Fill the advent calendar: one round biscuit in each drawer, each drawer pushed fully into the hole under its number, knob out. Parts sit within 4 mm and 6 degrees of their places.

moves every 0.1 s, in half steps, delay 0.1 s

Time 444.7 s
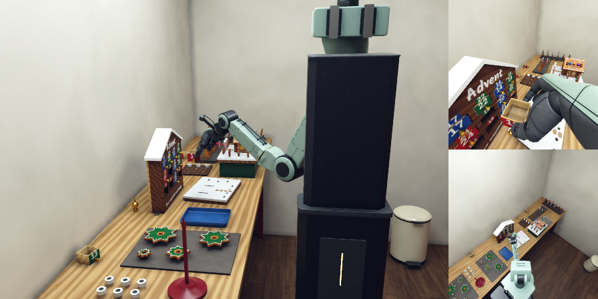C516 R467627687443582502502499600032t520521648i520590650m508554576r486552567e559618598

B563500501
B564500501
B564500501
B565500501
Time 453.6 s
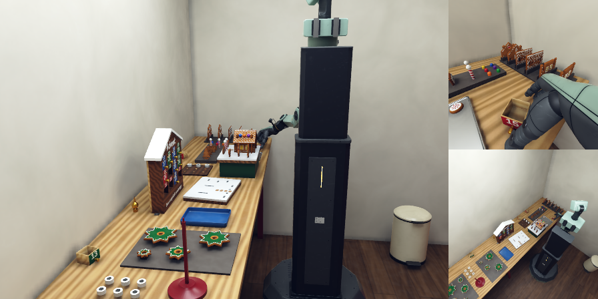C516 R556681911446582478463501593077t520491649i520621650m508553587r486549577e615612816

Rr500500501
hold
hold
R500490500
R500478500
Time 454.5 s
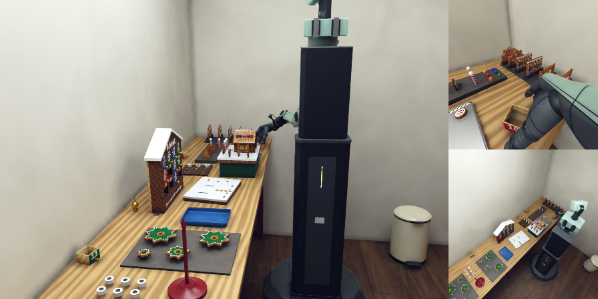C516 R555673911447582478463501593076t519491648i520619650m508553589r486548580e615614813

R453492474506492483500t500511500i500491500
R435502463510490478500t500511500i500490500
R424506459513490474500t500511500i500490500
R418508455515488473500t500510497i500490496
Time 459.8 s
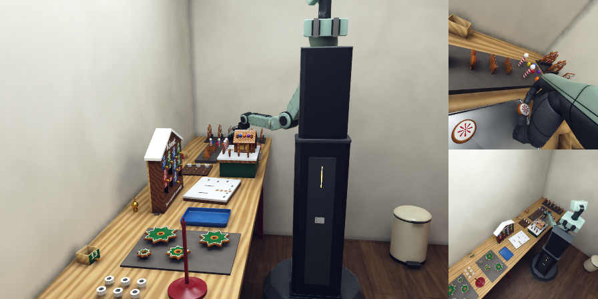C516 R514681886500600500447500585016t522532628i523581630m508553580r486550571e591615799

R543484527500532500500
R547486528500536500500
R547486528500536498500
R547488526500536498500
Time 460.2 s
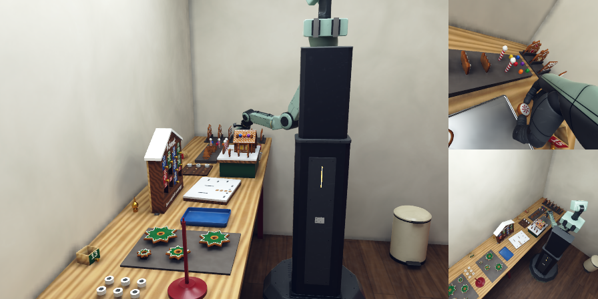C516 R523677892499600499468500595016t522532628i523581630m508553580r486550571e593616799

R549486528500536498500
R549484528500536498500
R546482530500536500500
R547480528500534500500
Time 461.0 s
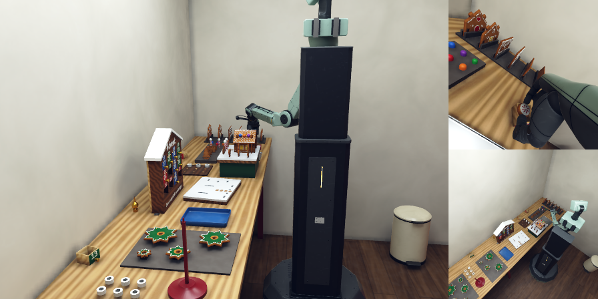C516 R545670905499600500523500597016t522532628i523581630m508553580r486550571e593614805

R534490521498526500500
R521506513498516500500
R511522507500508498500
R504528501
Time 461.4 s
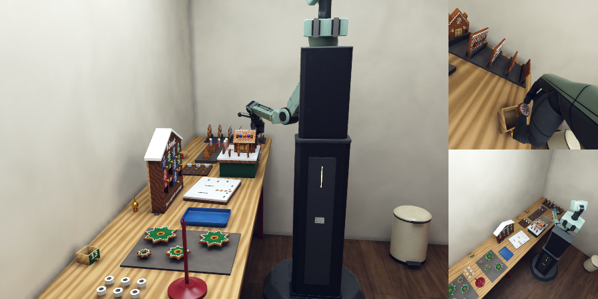C516 R552668909499600499542501591016t522532628i523581630m508553580r486550571e592611809

R500524500
R500514500
hold
hold
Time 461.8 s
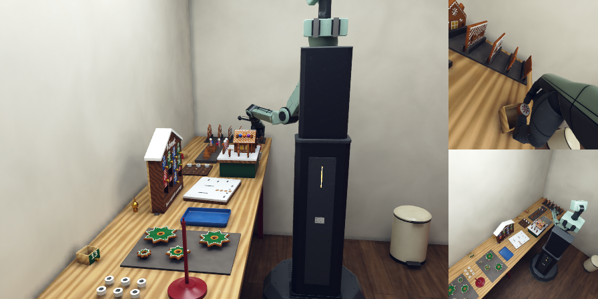C516 R553673910500600500543500590016t522532628i523581630m508553580r486550571e592611809

hold
R498506500
R498514501
R497522503
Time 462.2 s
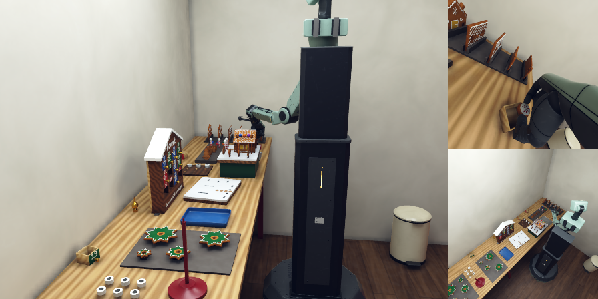C516 R553675910500600500543500590016t522532628i523581630m508553580r486550571e592610809

R497530503500502500500
R500526502
R500516500
R500508500
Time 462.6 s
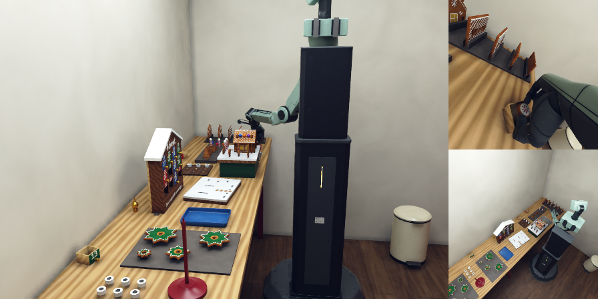C516 R552680910500600500544500590016t522532628i523581630m508553580r486550571e591609811

Rt500501500
Ri500499500
Rt500499500i500501500
hold
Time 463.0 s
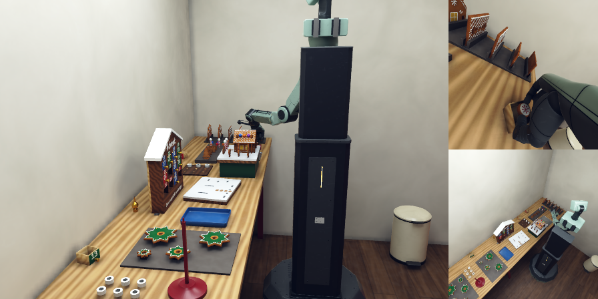C516 R552681910500600500544500590016t522532629i523581630m508553580r486550571e590609811

Rt500499500i500501500
Rt500498500i500501500
Rt500496501i500503500
Rt500497500
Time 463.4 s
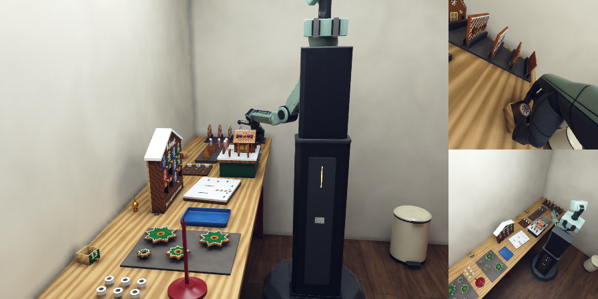C516 R552681910500600500544500590019t522530629i523583630m508553580r486550571e590609811

Rm500500504r500499504
hold
R500496498m500500504
R500482498
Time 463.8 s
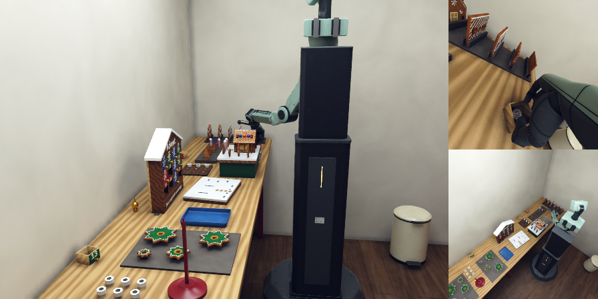C516 R552681910500600500544500590022t522528629i523585630m508553584r486549574e590609811

R500464500m500500503r500499502
R502456500m500500503r500499504
R502460500m500500504
R500476500r500500503
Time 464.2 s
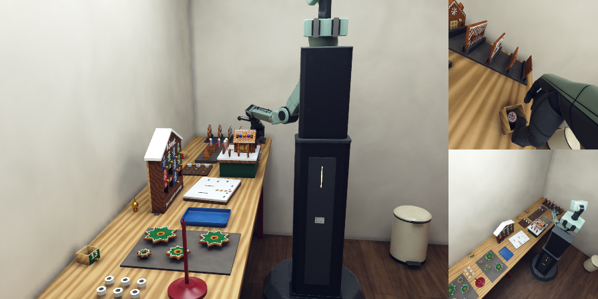C516 R552673910500600500544500590022t522528629i523585630m508553587r486548578e591610810

hold
hold
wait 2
Rt501498504i499504506
Rt501487515i497517516
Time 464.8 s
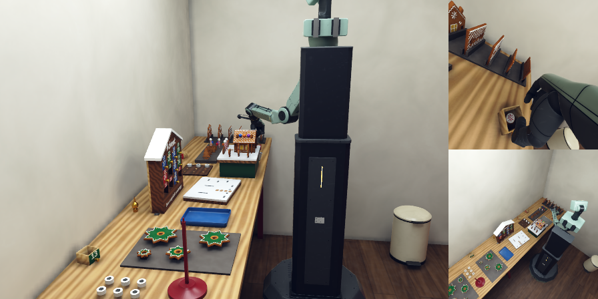C516 R552671910500600500544500590022t522528629i523585631m508553589r486548580e591610810

Rt502473520i497531518
Rt499466514i498533510
Rt498473504
Rt497486499
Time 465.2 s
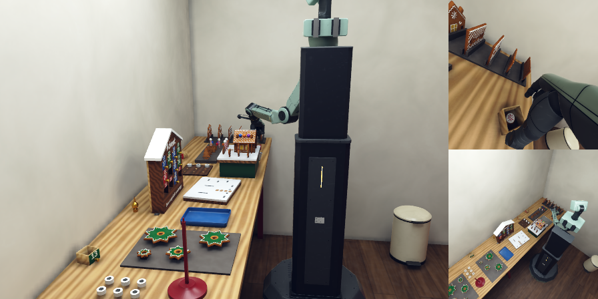C516 R552671910500600500544500590072t522496649i519622649m508553589r486548580e591610810

hold
hold
R500500498501502502500t499503501i500498501
R503498497503506505500t499506501i500495501
R504498493506512510500t499509501i500492501
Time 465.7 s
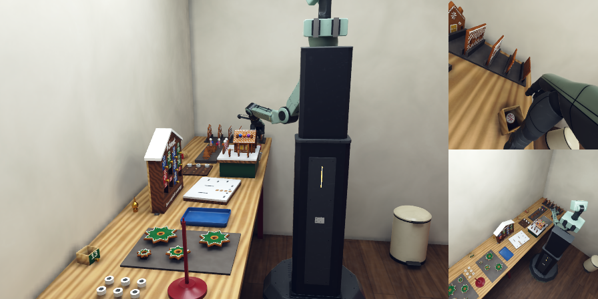C516 R552671910499600500545500589081t520488648i519623649m508553589r486548580e591610810

R505496489507518512500t500510500i500490500
R506498483509522515500t500510500i500490500
R506496483512526517500t500510500i500490500
R508496483512528517500t500510500i500495500
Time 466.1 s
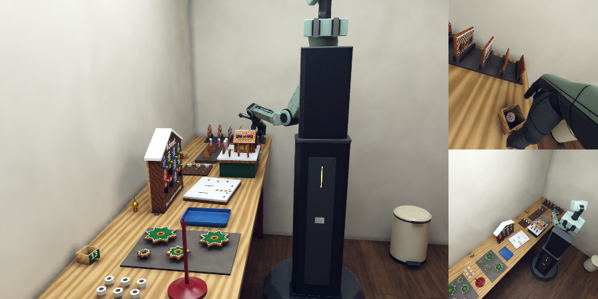C516 R553670908491599506556500583062t519501649i519611650m508553589r486548580e594613806

R506496483513528515500t500504500i500495500
R506496483515526514500t500503500i500496500
R507496481517526514500t500500499i500498500
R505496481517526514500t500504500i500495500m500500498r500500498
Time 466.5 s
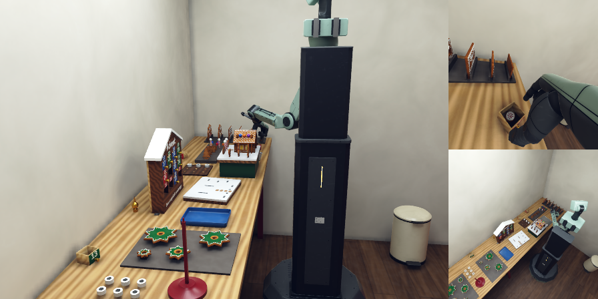C516 R554669905481596520572500569051t519508649i519603650m508553589r486548580e596617799

R505496481516528512500t500501500i500499500m500500501r501500500
R504496483518528511500t500503500i500498500m500500501
R504498483518526511500t500501500i500501500r500500501
R504498483516526510500t499500500
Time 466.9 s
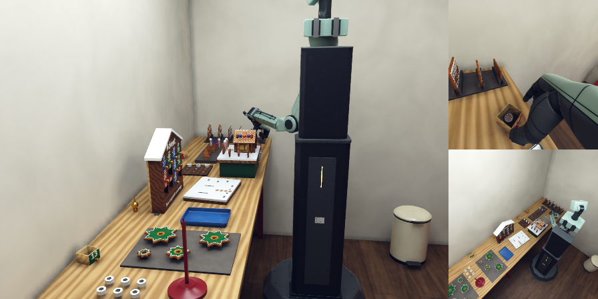C516 R555668901477590538585499552047t520511649i519601650m508552589r487548579e598620794

R502498484517524508500t500499500
R501504488513518505500
R500508492510512502500
R501514496
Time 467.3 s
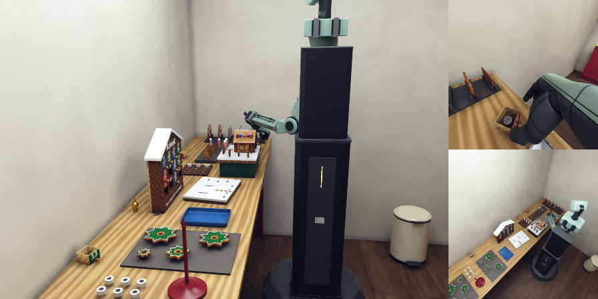C516 R556667898480583552593500536047t519511649i519601650m508553590r486548579e598621790

R502520499
R502514500
hold
hold
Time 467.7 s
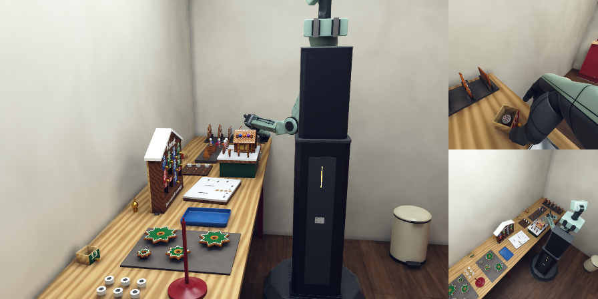C516 R556671898481582554594499534047t519511649i519601650m508553590r486548579e597621790

hold
R497504505500502502500
R495512513
R490522524
R488530530
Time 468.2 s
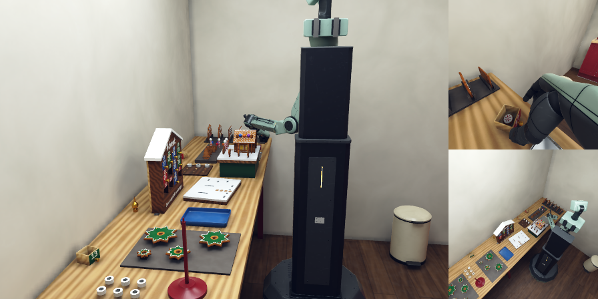C516 R555672899481582554594500533047t519511649i519601650m508553590r486548579e596620792

R490532522
R496534509
R500528502
R500518500
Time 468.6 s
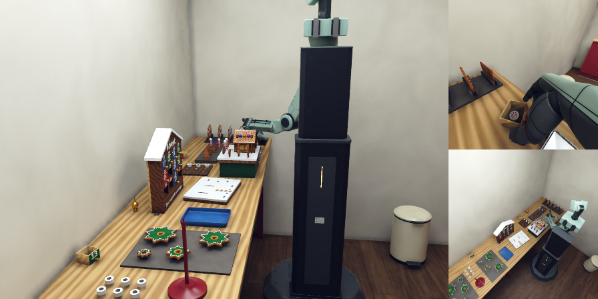C516 R553679904481582554594500533047t519511649i519601650m508553590r486548579e592617797

R500510500
hold
hold
Rt500502500i500498500
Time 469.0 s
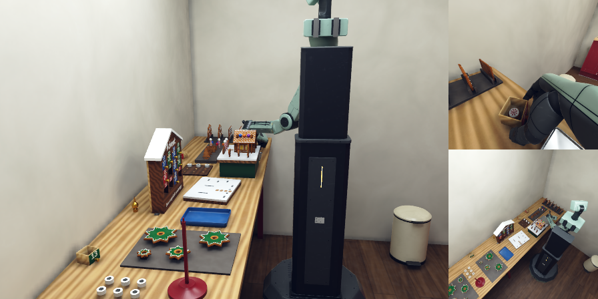C516 R553682904481582554594500533047t519511649i519601650m508553590r486548579e592616797

Rt500506500i500495500
Rt500509500i500492500
Rt500511500i500490500
Rt500501500i500498500
Rt501506499i501493499m500500498r500500499
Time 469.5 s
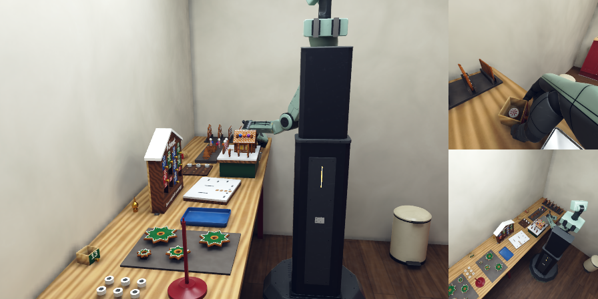C516 R553682904481582554594500533035t519519649i519594650m508553590r486548579e592616797

Rt501513498i502486498m500500496r500500496
Rt501519497i502481497
Rm500500496r500500496
Rt501520497i502481497m500500496r500500497
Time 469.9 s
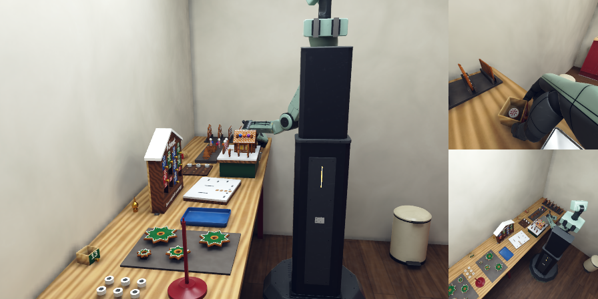C516 R553682904481582554594500533033t520520648i520592650m508553586r487548576e592616797

Rr500500497
Rm500500496r500501497
Rm500500496r500501497
R500498500
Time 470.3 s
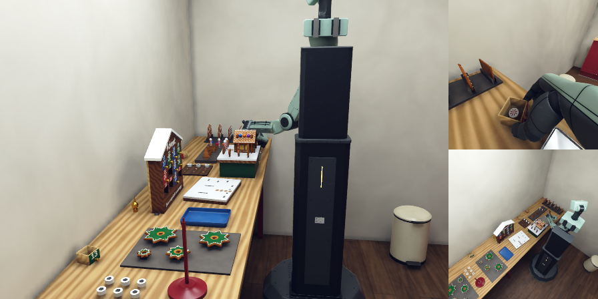C516 R553682904481582554594500533033t519521649i520592650m508553582r487549572e592616797

R500492498501500502500m501500497r500501497
R500484498503500503500m501501497
R500470500
R500458500t502519497m500501498r500502498
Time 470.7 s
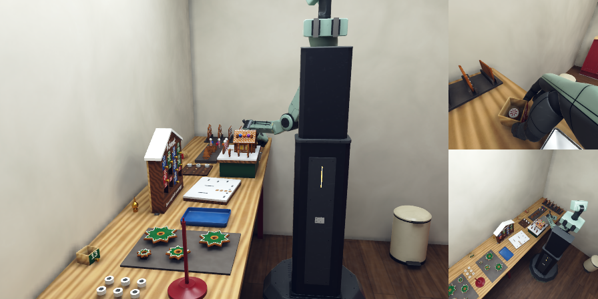C516 R553680904480581555594501533033t519521649i520592650m508553577r486550569e593617796

R497452495
R494448490500498500500
R489440485500496500500
R487430476500494500500
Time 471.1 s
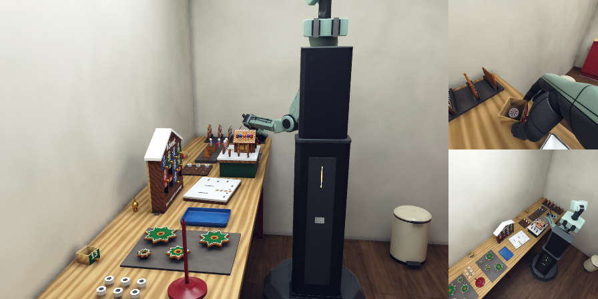C516 R553670903479581555594501534033t519521649i520592650m509554576r486552567e594619794

R481420469500492500500
R477418461500490500500
R469428451502486500500
R463442440502484500500
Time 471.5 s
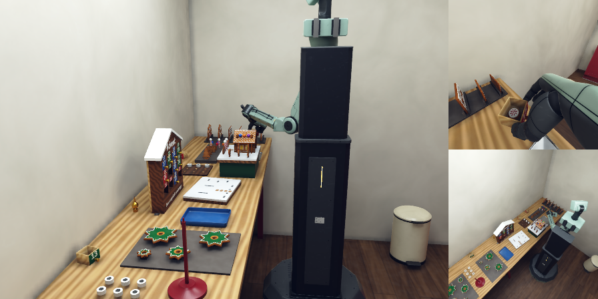C516 R548652896476581554592501540033t519521649i520592650m508554576r486552567e596620790

R456456429500482500500
R451472422500480500500
R448486417500478500500
R449494415500476500500
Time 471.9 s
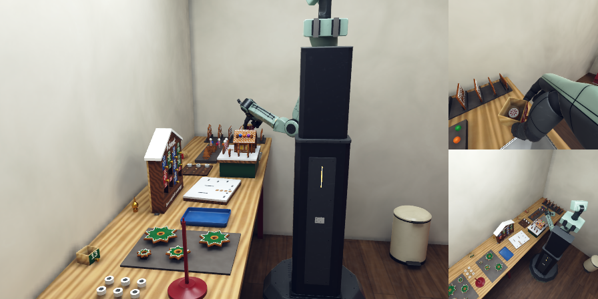C516 R539642881468580550585501552033t520521649i520592650m508554576r486552567e597623782

R448492417500476500500
R448488417500478500500
R448480417498478500500
R448474419498476500500
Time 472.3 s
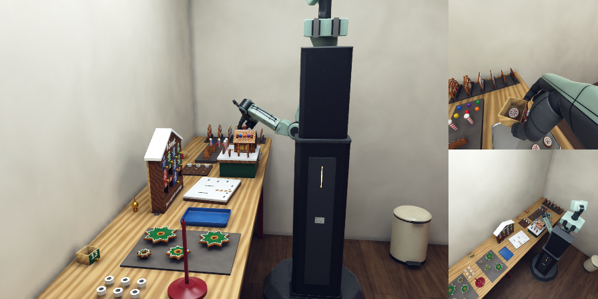C516 R527640862460580545575500566033t520521649i520592650m508554575r486552567e600625774

R448468419500478500500
R451464422500478502500
R451458424498478501500
R451456424498478500500
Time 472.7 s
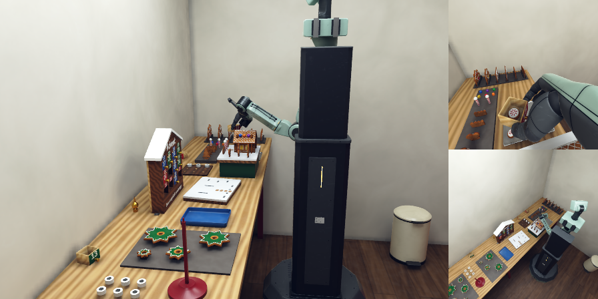C516 R516633843454580537563500578033t520521649i520592650m508554575r486552567e599625770

R451456424500480500500
R452456426500480500500
R457458434500480500500
R461460441500482502500
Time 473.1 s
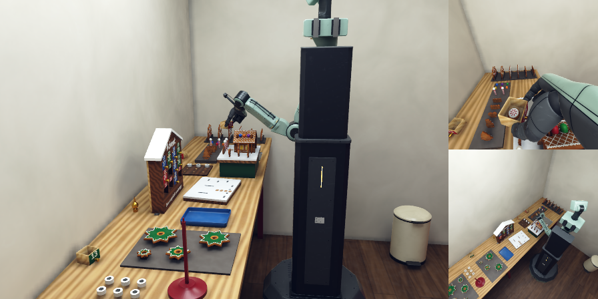C516 R505623826449581530550500586033t520521649i520592650m508554575r486552567e594624767

R469468451498486501500
R476476463498490500500
R483484475500492500500
R489490485
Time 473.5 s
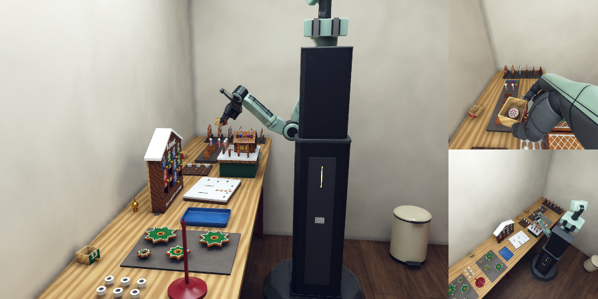C516 R498616815446581524541501591033t520521649i520592650m508554575r486552567e589622765

R496494493
hold
hold
hold
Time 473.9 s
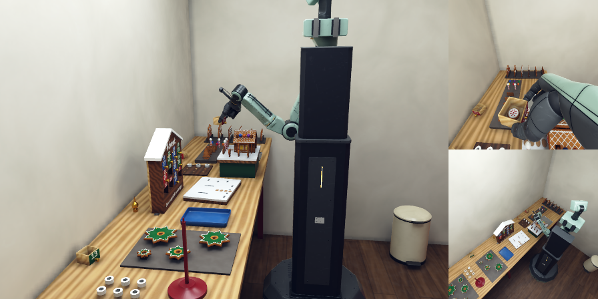C516 R496614812445580523539501592033t520521649i520592650m508554575r486552567e587622764

hold
hold
R502500500
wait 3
B499500500
B493500500
B486500500
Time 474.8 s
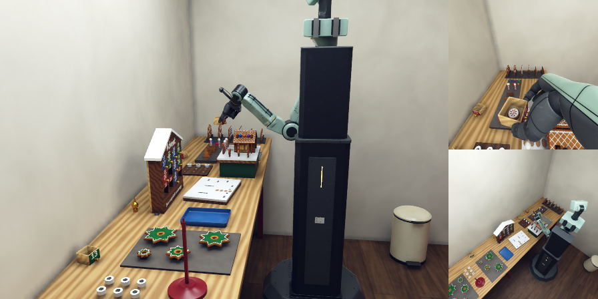C516 R496614813445580523539501592033t520521649i520592650m508554575r486552567e588622764

B478500501
B471500501
B464500501
B459500500
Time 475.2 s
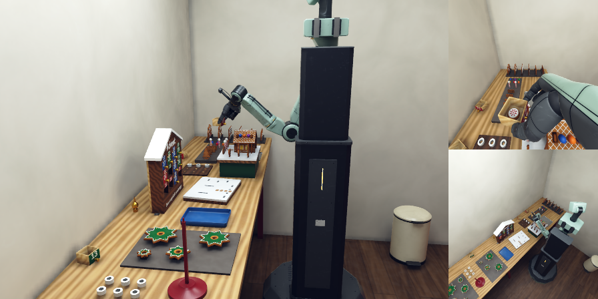C516 R495614803445580522539501592033t520521649i520592650m508554575r486552567e586622755

R500500498 B454500500
B449500500
B445500501
B442500501
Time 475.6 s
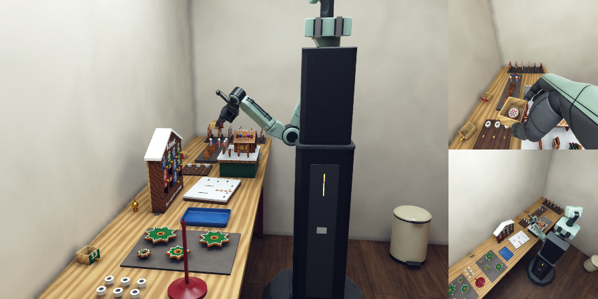C516 R492614783445580522539501592033t520521649i520592650m508554575r486552567e583622734

B440500501
B439500501
B439500501
B439500501
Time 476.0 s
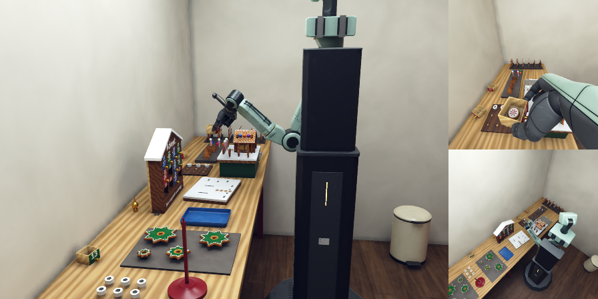C516 R488614756445580522538501592033t520521649i520592650m508554575r486552567e579622708

B440500501
B443500501
B447500500
B451500500
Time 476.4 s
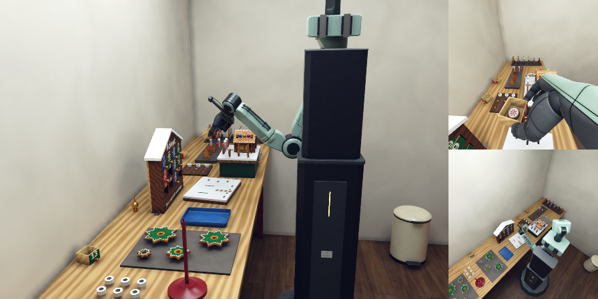C516 R484614729445580522538501592033t520521649i520592650m508554575r486552567e576622681

B455500501
B461500501
B467500500
B474500500
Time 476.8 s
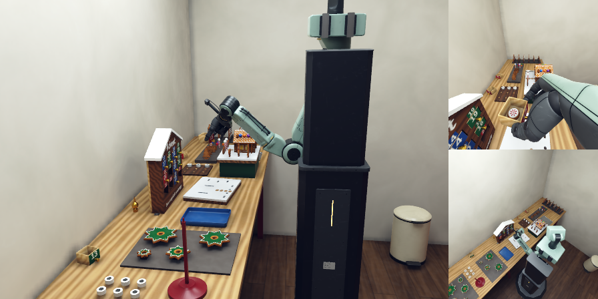C516 R481614709445580522538500592033t520521649i520592650m508554575r486552567e573622661

B481500500
B489500500
B496500500
hold
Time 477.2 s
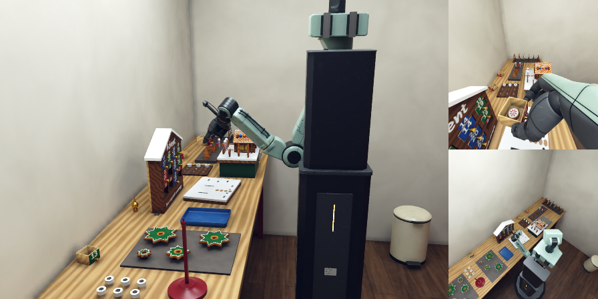C516 R479614700445580522538500592033t520521649i520592650m508554575r486552567e571622652

hold
hold
hold
hold
